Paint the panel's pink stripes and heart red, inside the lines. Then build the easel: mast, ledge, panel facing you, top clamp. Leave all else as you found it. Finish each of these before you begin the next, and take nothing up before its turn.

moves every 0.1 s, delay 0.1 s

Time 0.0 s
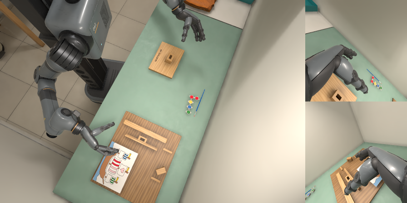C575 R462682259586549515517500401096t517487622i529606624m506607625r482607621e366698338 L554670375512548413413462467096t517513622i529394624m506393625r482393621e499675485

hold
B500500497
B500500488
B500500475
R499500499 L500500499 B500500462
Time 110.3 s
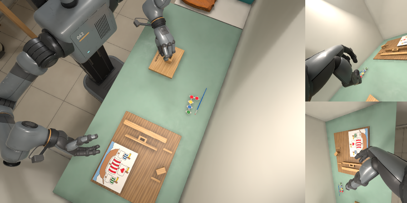C575 R451660253595525520485589456084t517497624i528598625m506597625r487540567e343669293 L521671351515584448455552572012t517473607i526434609m506456575r487460567e510639482

R532493515518505499500t500504500i500497500m500497500r500500499e513476481 L533496542498485503500
R530496515517506499500t500496499i500502499m500501500r500500501 L531499545499485503500
R529498515516506499500t499500500i500501500m500498500 L529502546500485502500
R524499514514505500500t500505500i500499500m500497500r500500499 L527505547501486500500
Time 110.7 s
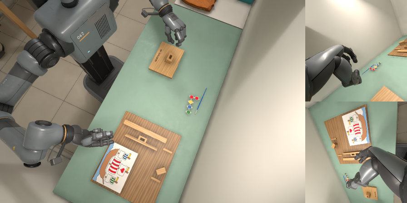C575 R465657260596520518483597483077t517501624i528595625m506593625r487540566e349659284 L535669369522583449438552558012t517473607i526434609m506456575r487460567e494660493

R520499512512504500500t500500499i500499500m500499500r500500501 L524507548502486499500
R519500513511504500500t500501500m500499500r500500501 L521508549503487498500
R520502515511505501500t500507500i500496500m500496500r500500498 L519509549503487497500e454508508
R524503518513506502500t500499500i500497500m500501500r500500499e512476491 L517511549504487495500
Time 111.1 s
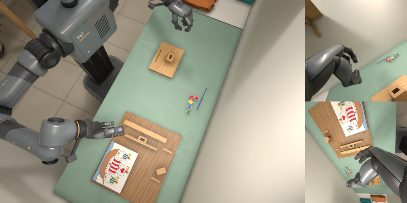C575 R475657266597517515482598504075t517502624i528595625m506592625r487540567e354652280 L546672390533584457427551545012t517473607i526434609m506456575r487460567e474669498

R527505521516507502500t500503500i500499500m500498500e515473491 L514512549505488494500
R527507523516508503500t500497500i500498500m500501500r500500501e517480490 L512511547505489494500
R526509524516508504500t500500499i500499500m500499500r500500501 L510510542505490494500
R525510524516509504500t500501500i500501500m500499500 L506508531504492495500
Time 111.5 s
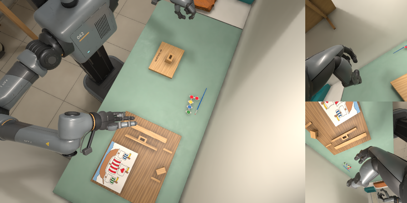C575 R486659274598519508480594528070t517505624i528592625m506590625r487540566e361642276 L552676412546583470424555535012t517473607i526434609m506456575r487460567e454671499

R524512524516509504500t500508500i500498500m500496500r500500499 L504506520503494497500
R519512521514508505500t500501500i500497500m500499500r500500501 L502502509502497498500
R515511518512507505500t500506500i500498500m500497500r500500499 L501501503
R511510514509506505500t500497500i500498500m500501500r500500501
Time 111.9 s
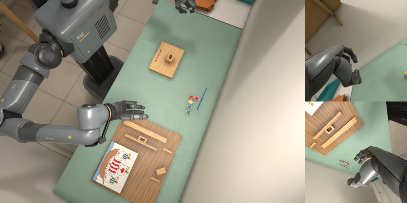C575 R496664284597525500479583551064t517509624i527590625m506588625r487540566e372647270 L555679422553582478424557531012t517473607i526434609m506456575r487460567e445671497

R508510511508506505500t500499500m500499500
R508512511509507505500i500497500
R509515512511509507500t500501500i500499500m500498500
R509517512512510508500i500501500m500499500
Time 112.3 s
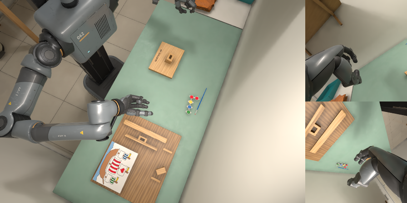C575 R500669289594533494479574564064t517507624i527588625m506587625r487540567e378650268 L555679422553582478424557531012t517473607i526434609m506456575r487460567e445672497

R507518510512511509500t500509500i500498500m500496500r500500498 L500500500
R504518507512511509500t500501500i500497500m500498500r500500499
R502517505511511509500t500507500m500496500r500500499
R500516503511512510500t500498500i500500499m500499500r500500501
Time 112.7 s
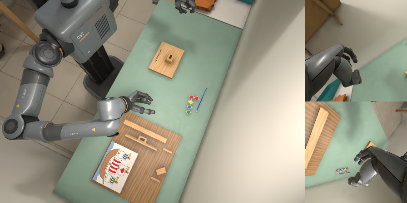C575 R503677293587547486481558579057t517512624i527586625m506584625r487540566e385653267 L555679422553582478424557531012t517473607i526434609m506456575r487460567e445671497

R499515500511512510500t500500499
R498515498511511510500t500504500i500497500m500497500r500500499
R497515497510511511500t500501500m500498500r500500501
R497513494510511511500t500502500i500497500r500500501
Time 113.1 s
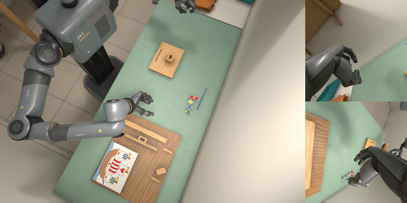C575 R502685293576562481489541590055t517513623i527585624m506583625r487540566e388654266 L555679422553582478424557531012t517473607i526434609m506456575r487460567e445671497

R496512493510511511500t500499500i500498500m500499500r500500501
R494511491510512511500i500498500
R494510490510512512500i500497500m500498500
R493509489509511512500t500503500i500498500
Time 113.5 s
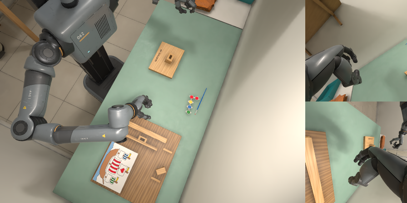C575 R500691290560577480500526597051t517514624i527581625m506581625r487540567e390655266 L555679422553582478424557531012t517473607i526434609m506456575r487460567e445671497

R494508489509511511500t500501500i500498500m500498500
R493508488509511512500t500503500
R492507486509511512500t500508499i500496500m500496499r500500497
R492505485509511512500t500501500i500499500m500499500r500500499
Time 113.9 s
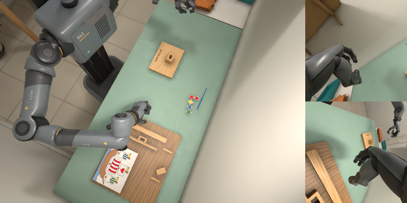C575 R496695285542589483512513598047t517515624i526579625m506579625r487540567e392655266 L555679422553582478424557531012t517473607i526434609m506456575r487460567e445671497

R492505484508511513500t500505500i500496500m500496500r500500499
R492503484508511513500t500497500i500499500m500500501r500500502
R492503485508511513500t500499500i500499500
R491502484508511513500m500500499
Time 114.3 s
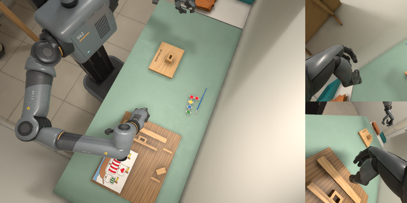C575 R492697278521597490527504596039t517520624i526575625m506575625r487540566e394655266 L555679422553582478424557531012t517473607i526434609m506456575r487460567e445671497

R492503484507510512500t500502500i500497500m500497499
R493512488505508509500t500506500m500496499r500500499
R495521492503505507500t500502500i500498500m500499500r500500499
R497524496502502504500t500503500i500498500m500499500
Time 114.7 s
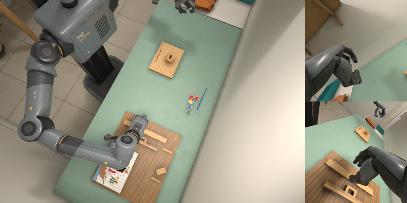C575 R488700272503600498540500591037t517520623i526574625m506574624r487540567e396655266 L555679422553582478424557531012t517473607i526434609m506456575r487460567e445671497

R499521499t501513498i499493499m500494499r500500498
R500512500t500501500i500499500m500500501r500500501
Rt501509498i500495499m500496499r500500499
Rt499494501i500502501m500501501r500500501
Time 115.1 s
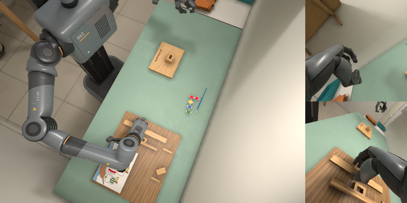C575 R488708271500600500542500591025t517529623i526569624m506570624r487540565e397658266 L555679422553582478424557531012t517473607i526434609m506456575r487460567e445671497

Rr500500501
R500501500
R501505501500499499500i500501500
R502510501500498498500t500499500
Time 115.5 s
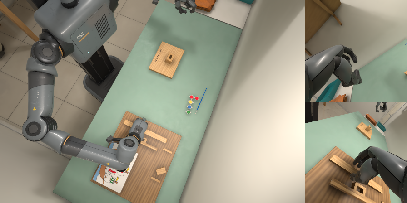C575 R488708271500600500542500591031t517524624i526570625m506571625r487540567e397659266 L555679422553582478424557531012t517473607i526434609m506456575r487460567e445671497

R502512501
R501512500
R500507500
R500502500
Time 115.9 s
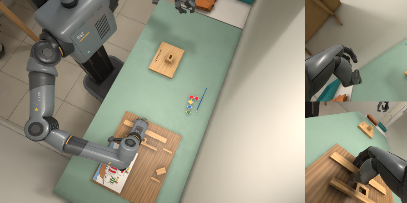C575 R489713272501600500540499591032t516523624i526571625m506571625r487540567e398661267 L555679422553582478424557531012t517473607i526434609m506456575r487460567e445671497

Rt500505500i499495500m500495500
hold
Rt500505500i499494500m500495500
Rt500504500i499493500m500495500
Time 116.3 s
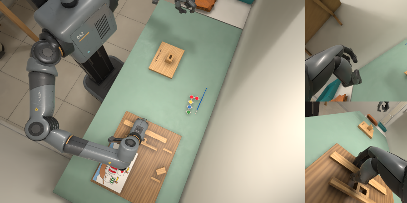C575 R489713272502600500540499591026t516526624i526569625m506567625r487540567e398661267 L555679422553582478424557531012t517473607i526434609m506456575r487460567e445671497

Rt500504500i499493500m500495500
Rt500499500i499493500m500499500
Rt500502499i500496499m500498499
Rt502516496i499491497m500493497r500500498
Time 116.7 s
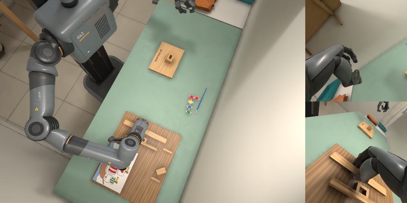C575 R489713272502600501540499591022t516527624i525565626m506564625r487540567e398661267 L554679422553582478424557531012t517473607i526434609m506456575r487460567e445671497

Rt503530489i499486494m500487494r500500497
Rt505537484i498481492m500483492
R499499499t505535485r500500497
R500493499i498480493m500482492r500500497
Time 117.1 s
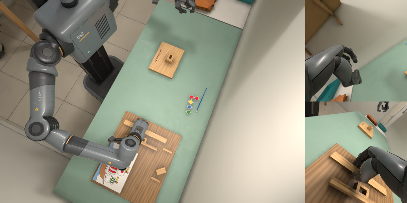C575 R489713272502600501540499591018t516529623i525564625m506564625r487540564e398661267 L555679422553582478424557531012t517473607i526434609m506456575r487460567e445671497

R500485499500500500500
R500478500r500500497
R500478501
R500482500
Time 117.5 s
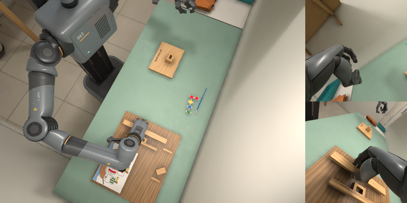C575 R488708272502600500540499591018t516529623i525564625m506563625r487540561e398659266 L555679422553582478424557531012t517473607i526434609m506456575r487460567e445671497

R500489500r500501497
R500495500
hold
hold
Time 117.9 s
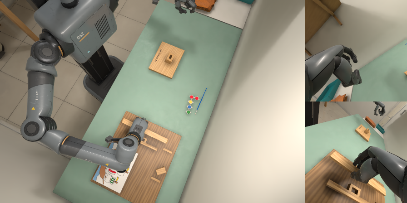C575 R488703272501600500540499591018t516529623i525564625m506563625r487541558e398657266 L555679422553582478424557531012t517473607i526434609m506456575r487460567e445671497

Rr500501499
R500495501500501499500
R499485503500501497500
R496480506501502492500
R494483511502504486500
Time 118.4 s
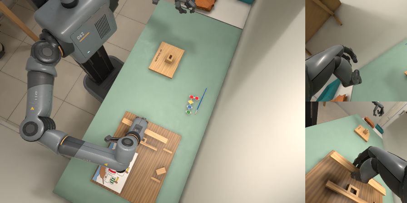C575 R488700272503600500541498591018t516529623i525564625m506563625r487542556e396656266 L555679422553582478424557531012t517473607i526434609m506456575r487460567e445671497

R493488514502505483500
R493489516501505483500
R495489517501505482500
R497489519501505482500
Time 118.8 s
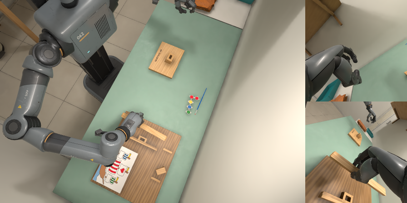C575 R486693278526597501546487588018t516529623i525564625m506563625r487542556e381654268 L554679422553582478424557531012t517473607i526434609m506456575r487460567e445671497

R499489520500505482500
R501489521500505482500
R504490523499504482500
R508490525499503482500
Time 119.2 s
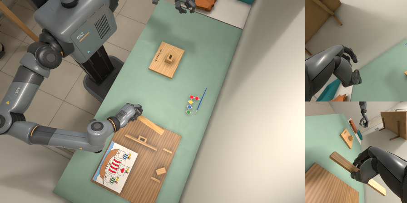C575 R487688287551586499547473584018t516529623i525564625m506563625r487542556e367653272 L555679422553582478424557531012t517473607i526434609m506456575r487460567e445671497

R509491524498503484500
R509493520498502487500
R510494520498501488500
R513494523497501488500
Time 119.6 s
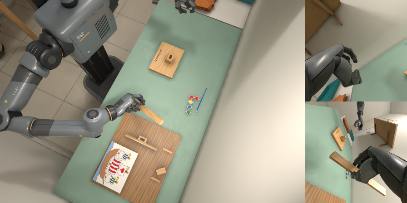C575 R491684297569572494543465583018t516529623i525564625m506563625r487542556e362657275 L555679422553582478424557531012t517473607i526434609m506456575r487460567e445671497

R519493529496501487500
R526492537494501484500
R530492542493501483500
R532491545492500484500
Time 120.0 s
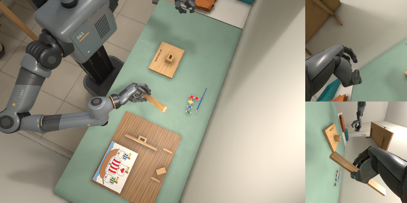C575 R499681309582556489537462584018t516529623i525564625m506563625r487542556e367666275 L554679422553582478424557531012t517473607i526434609m506456575r487460567e445671497

R532492544492499486500
R531493543492499488500e554480482
R529494542492500490500e560472485
R530495543491501491500e567472491
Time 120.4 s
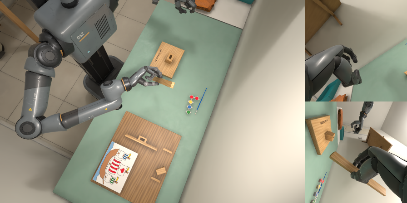C575 R513676327592535484529464589018t516529623i525564625m506563625r487542556e387665268 L555679422553582478424557531012t517473607i526434609m506456575r487460567e445671497

R531496546489501493500e573476500
R530496548488502495500e574479509
R527496550487504498500e575477518
R523497551485507501500e575475528
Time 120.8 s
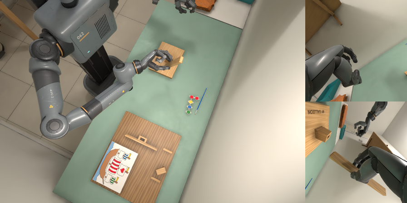C575 R526673347595521478528473592018t516529623i525564625m506563625r487542556e417655268 L555679422553582478424557531012t517473607i526434609m506456575r487460567e445671497

R519500549484508503500e570473536
R513506542486507504500e556481537
R508511531489505503500e540491532
R504516515e521501519
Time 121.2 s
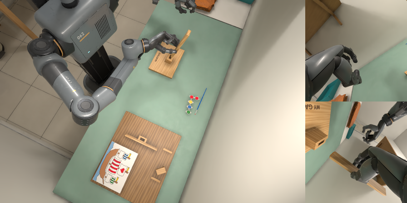C575 R534674367592518464538494592018t516529623i525564625m506563625r486542556e446646283 L555679422553582478424557531012t517473607i526434609m506456575r487460567e445672497

R502516503499501501500e507507507
R501510498
hold
hold
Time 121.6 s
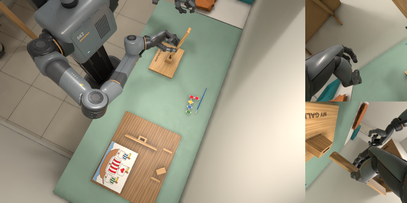C575 R535680371590517461540499592018t516529623i525564625m506563625r487542556e451647287 L555679422553582478424557531012t517473607i526434609m506456575r487460567e445672497

hold
R498504501499499501500
R496507502499499503500
R496508502
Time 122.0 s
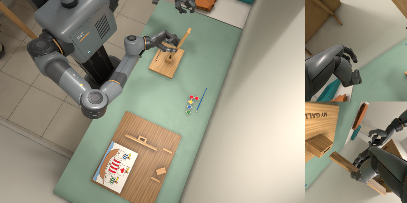C575 R535680371590518461540500592018t516529623i525564625m506563625r487542556e451647287 L555679422553582478424557531012t517473607i526434609m506456575r487460567e445672497

R498506501
R499506500
R499505500
R499505501
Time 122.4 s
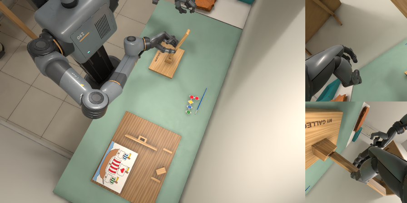C575 R534683372590520461539501592018t516529623i525564625m506563625r487542556e451649288 L555679422553582478424557531012t517473607i526434609m506456575r487460567e445672497

R499505501
hold
hold
hold
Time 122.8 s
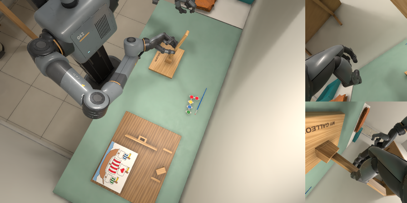C575 R534685372590519461539501592018t516529623i525563625m506563625r486542556e451650288 L555679422553582478424557531012t517473607i526434609m506456575r487460567e445672497

R499504500
R498509501
R497510501
R498510501
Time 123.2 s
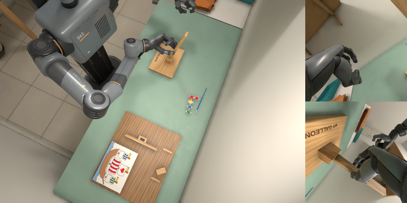C575 R533688372590520461539501592018t516529623i525563625m506563625r487542556e451651288 L555679422553582478424557531012t517473607i526434609m506456575r487460567e445672497

R498510501e502503503
R498509501e501501501
R498505500e500503501
R499502500
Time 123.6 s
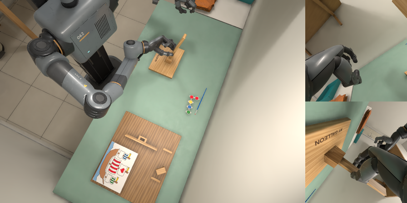C575 R532692372590519461539501592018t516529623i525564625m506563625r487542556e452653289 L555679422553582478424557531012t517473607i526434609m506456575r487460567e445671497

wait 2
Rt503518494i499490497m500491496
Rt501500500i500499500m500499500
Rt500499500i500501500m500501500
Rt500499500i500502500m500502500
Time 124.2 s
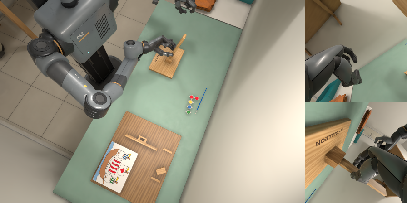C575 R532692372590519461539501592019t516528623i525564625m506564625r487542556e452654289 L555679422553582478424557531012t517473607i526434609m506456575r487460567e445671497

Rt500499500i500502500m500502500
Rt500498500i500503500m500503500
Rt501493500i501508500m500508500r500499504
Rr500499505
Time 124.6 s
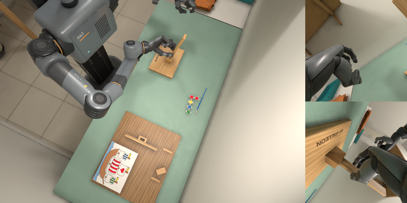C575 R532692372590520461539501592024t516526624i525567625m506566625r487542556e451654289 L555679422553582478424557531012t517473607i526434609m506456575r487460567e445671497

Ri501505499r500500506
Rr500499506
Rr500499505
hold
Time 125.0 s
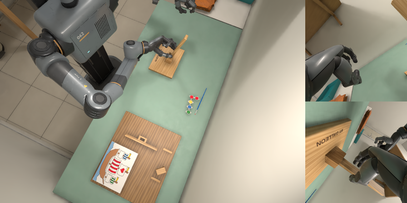C575 R532692372590520461539501592037t517520624i526573625m506574625r487541563e451654289 L555679422553582478424557531012t517473607i526434609m506456575r487460567e445671497

R496498502r500500502
R488496506
R481493507500501501500
R477491506500503503500
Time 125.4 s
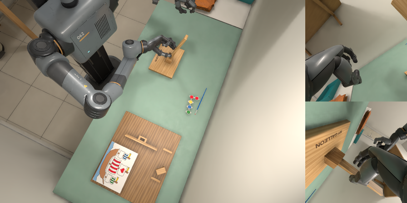C575 R530691373590520461539501592038t517519624i526574624m506574625r487540566e451654289 L555679422553582478424557531012t517473607i526434609m506456575r487460567e445671497

R479492501501507506500e504496504
R485498495502511509500e505498505
R489503489503514511500e503502503
R491504485503514512500e501503502
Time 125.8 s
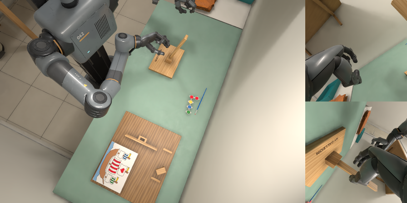C575 R521689373584528453548503588038t517519624i526574624m506574625r487540567e452653290 L555679422553582478424557531012t517473607i526434609m506456575r487460567e445671497

R492504481504513512500e497503498
R493504477505513512500e494502495
R494505474505513512500t500501500
R495505472506512512500
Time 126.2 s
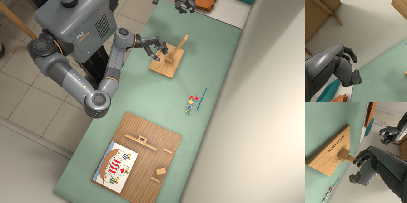C575 R517692365566545440563509577038t517519624i526574624m506574625r487540567e451654288 L555679422553582478424557531012t517473607i526434609m506456575r487460567e445671497

R496505468507511512500
R498505463508510513500
R499506462508508512500
R501505464507505510500
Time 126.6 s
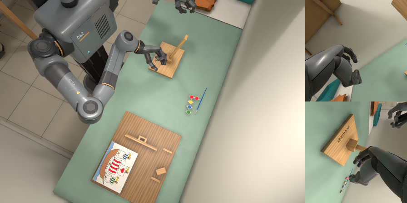C575 R515695351546562436573515567037t517520624i526574624m506574625r487540567e443655281 L555679422553582478424557531012t517473607i526434609m506456575r487460567e445671497

R502503466506503508500
R503502468506502507500
R504503464507500507500e472489485
R505504455509499508500
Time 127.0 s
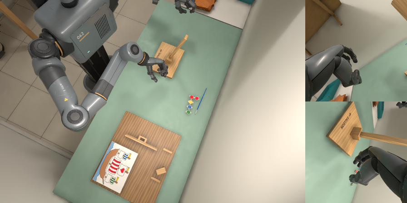C575 R515697336534573441574518565037t517520624i526574624m506574625r487540567e432653274 L555679422553582478424557531012t517473607i526434609m506456575r487460567e445671497

R506503447510498509500i500499500m500499499
R506504444510496510500
R505503445510495510500
R504501447510495509500
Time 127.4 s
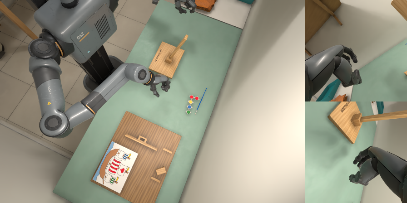C575 R518699315525584453569518570036t517520624i526573624m506573624r487540567e418647268 L554679422553582478424557531012t517473607i526434609m506456575r487460567e445671497

R503500455509496507500
R501500466507496506500
R500500468506496506500
R499499464507495507500
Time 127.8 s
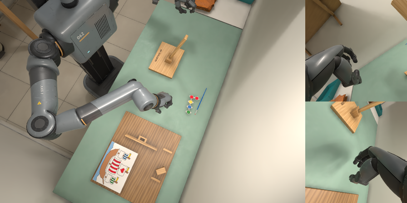C575 R519699296518592466562516577036t517520624i526573624m506573624r487540567e413642267 L555679422553582478424557531012t517473607i526434609m506456575r487460567e445671497

R496498457509494508500
R492496450511493510500
R488495447512493511500
R486493447512493511500
